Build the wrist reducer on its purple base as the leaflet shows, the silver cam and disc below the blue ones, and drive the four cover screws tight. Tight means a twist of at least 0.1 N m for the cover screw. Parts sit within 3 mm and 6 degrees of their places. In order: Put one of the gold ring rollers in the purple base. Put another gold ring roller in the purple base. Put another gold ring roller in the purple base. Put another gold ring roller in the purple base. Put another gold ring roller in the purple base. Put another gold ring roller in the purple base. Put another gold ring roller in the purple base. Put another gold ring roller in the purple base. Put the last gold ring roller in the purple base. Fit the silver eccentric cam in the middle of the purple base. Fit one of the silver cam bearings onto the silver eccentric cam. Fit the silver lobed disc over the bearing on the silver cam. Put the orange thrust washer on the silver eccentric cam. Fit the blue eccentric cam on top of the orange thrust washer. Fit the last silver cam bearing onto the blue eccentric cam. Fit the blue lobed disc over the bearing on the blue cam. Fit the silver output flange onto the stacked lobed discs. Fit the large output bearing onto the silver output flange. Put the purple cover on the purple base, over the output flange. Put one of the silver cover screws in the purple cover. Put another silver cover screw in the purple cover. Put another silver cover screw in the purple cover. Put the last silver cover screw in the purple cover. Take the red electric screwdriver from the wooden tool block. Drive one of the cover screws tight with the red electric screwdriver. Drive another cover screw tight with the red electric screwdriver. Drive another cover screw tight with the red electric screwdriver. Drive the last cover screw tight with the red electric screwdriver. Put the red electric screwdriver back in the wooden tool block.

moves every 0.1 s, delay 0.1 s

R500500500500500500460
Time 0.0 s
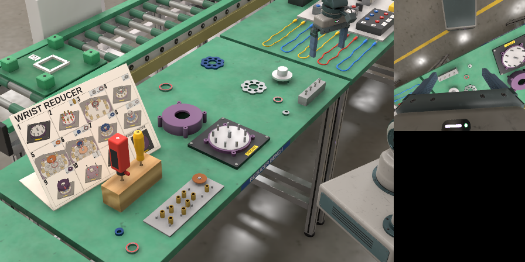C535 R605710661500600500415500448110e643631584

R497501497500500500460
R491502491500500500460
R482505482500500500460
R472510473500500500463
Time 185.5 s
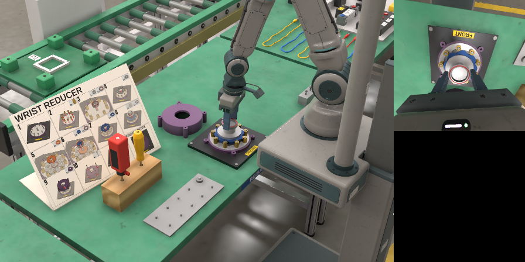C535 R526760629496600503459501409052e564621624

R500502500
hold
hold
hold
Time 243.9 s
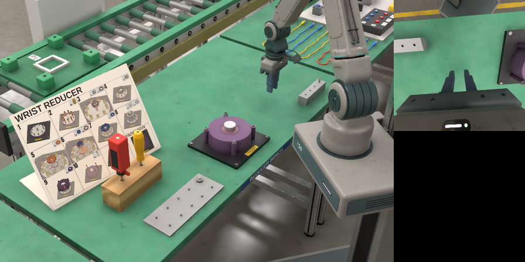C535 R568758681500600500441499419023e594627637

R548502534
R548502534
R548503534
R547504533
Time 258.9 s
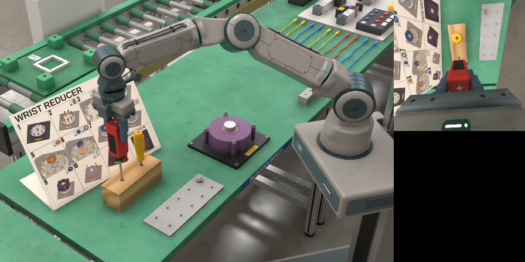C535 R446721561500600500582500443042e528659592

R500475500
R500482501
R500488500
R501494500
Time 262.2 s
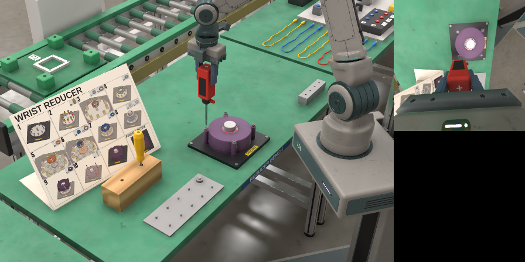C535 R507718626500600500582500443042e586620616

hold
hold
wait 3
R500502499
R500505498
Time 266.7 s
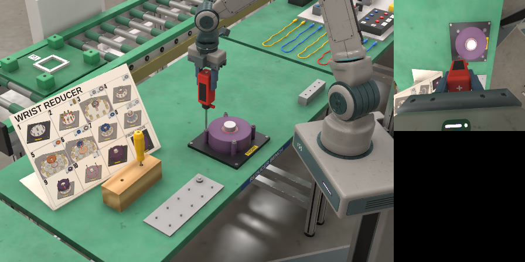C535 R507722625499600500583501444042e584621618

R500498500500499500500e502501504
R501497500500497500500e502501504
R501493500e502499500
R501489500e503497496
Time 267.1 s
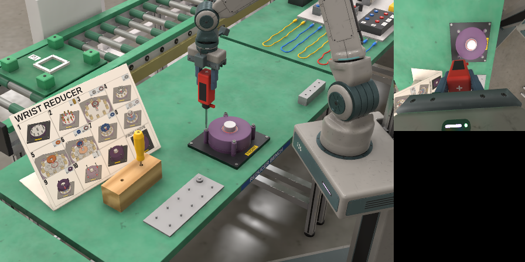C535 R507721626500600500584500446042e585621619

R504488497500499500500e506495492
R510489492
R524490482
R536492473
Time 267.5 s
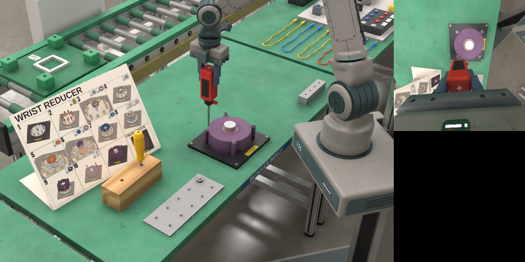C535 R510717624500600500585500447042e587619616

R543496468
R542500469
R530505477
R518507487
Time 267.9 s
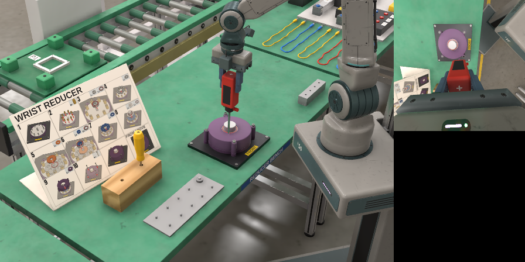C535 R527716611499600500585501447042e599613596

R507505496
hold
R500499500
hold
hold
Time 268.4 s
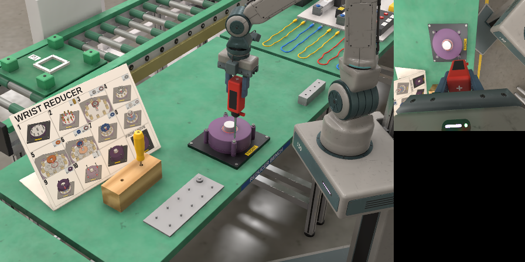C535 R530718609500600500585500447042e602613590

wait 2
R500502499
R500505499
R500506499
R500505500
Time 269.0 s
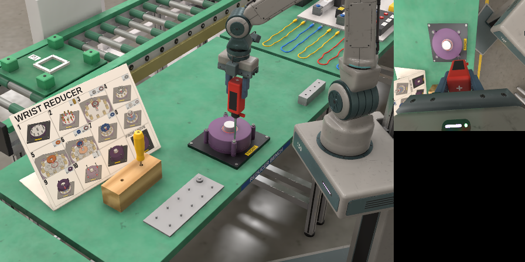C535 R530719609500600500585500447042e601613591

R501503500
hold
hold
hold
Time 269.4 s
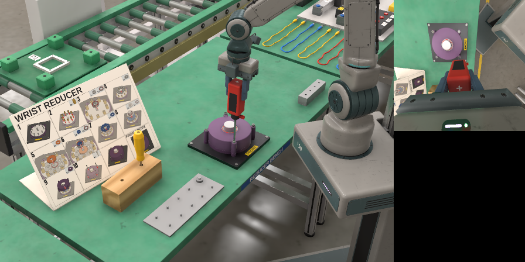C535 R530721609499600500585501447042e601613592

R500505500
R500508500
R501508500
hold
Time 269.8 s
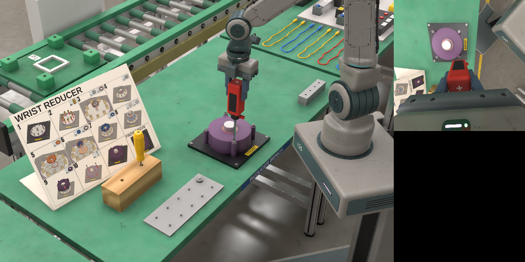C535 R530721609499600500585501447042e600613593

R501509500
hold
hold
hold
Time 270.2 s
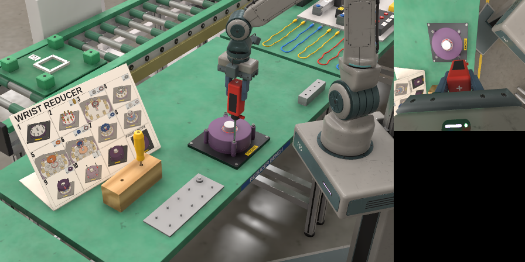C535 R530721609499600500585501447042e600613593

hold
R501509500
hold
hold
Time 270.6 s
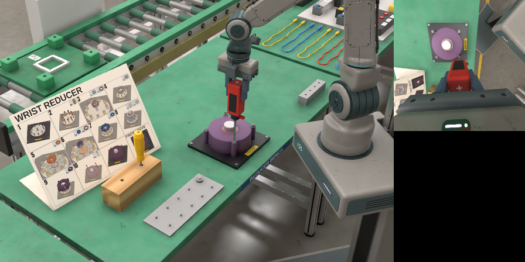C535 R530721609499600500585501447042e600613593

hold
hold
hold
R501508500
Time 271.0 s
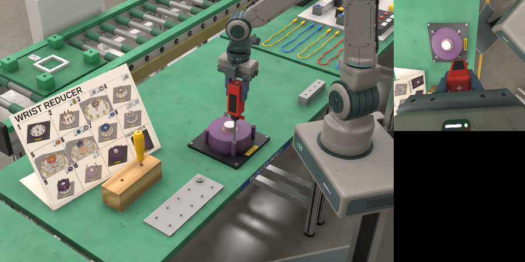C535 R530721609499600500585501447042e600613593

R501508500
hold
R501508500
R501508500
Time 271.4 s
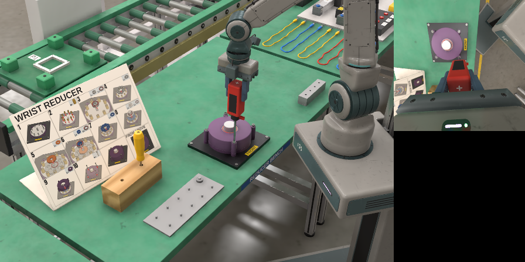C535 R530721609499600500585501447042e600613594

R501508500
hold
R501508500
hold
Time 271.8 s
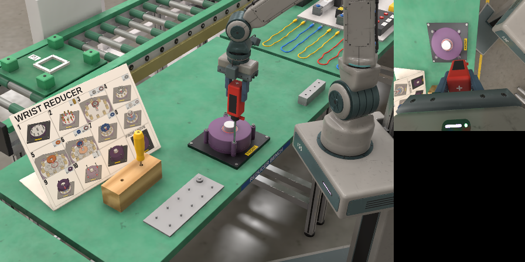C535 R530722609499600500585501447042e600613594

R501508500
hold
R501507500
hold
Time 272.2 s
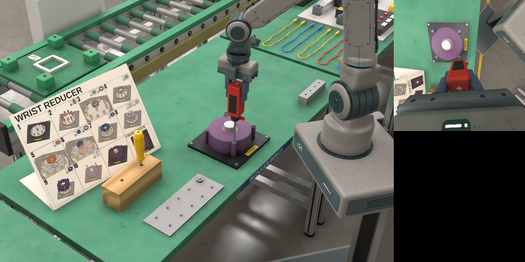C535 R529722609499600500586501449042e600613594

hold
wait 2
R501503500
R501500500
R501498500500500499500
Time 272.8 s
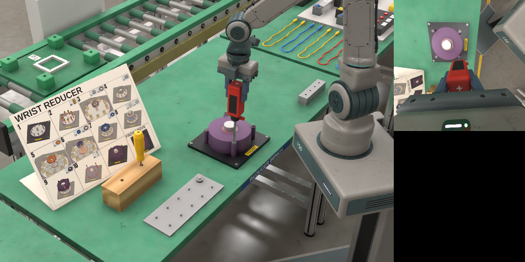C535 R529722609499600500586501449042e600613594

R501497500500497499500
R501493500
R502489501
R503488504
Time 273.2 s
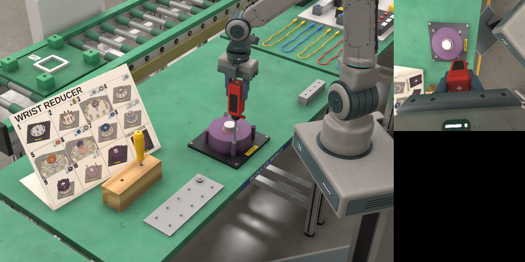C535 R530720609500600500587500451042e601613593

R508489511
R517490524
R527493536
R532497542
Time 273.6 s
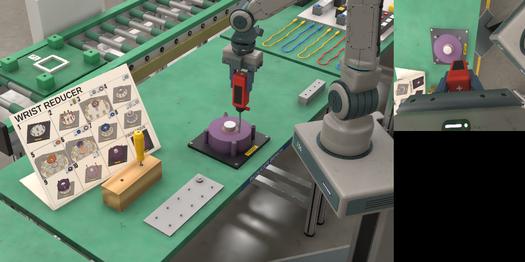C535 R535716616500600500587500451042e603612587

R531500541
R523504530
R513507517
R506506507
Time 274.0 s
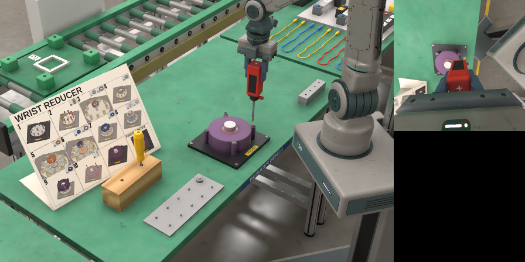C535 R546717630500600500587500451042e605612585

hold
hold
hold
hold
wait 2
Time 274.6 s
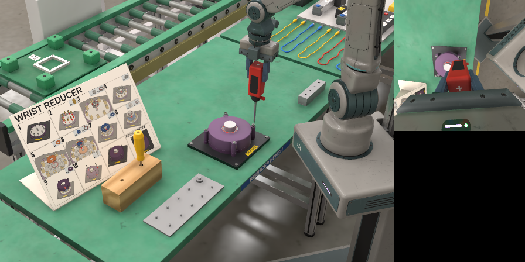C535 R546718631500600500587500451042e605612587

R499502500
R499504500
R499505500
R500505500
R500503500
